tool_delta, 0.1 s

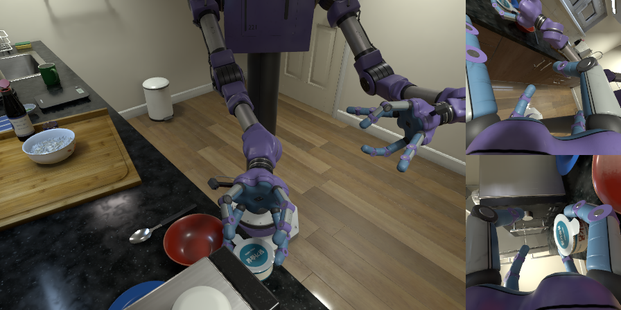R 32 514 403, -13 22 -97, 72 69 5, 112, tips 0 -64 179, 69 -2 179, -2 68 179, -63 0 179. L 353 455 708, -96 27 -11, -27 -96 -3, 60, tips 0 40 179, 144 0 160, 0 -39 179, -144 0 159. Camera 644, -1 58 81, 100 2 0

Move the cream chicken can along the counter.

R509471480499498498485t500500500i480509497m509480496r500500500 L500500500t500500500i502500498m500500500r498500498
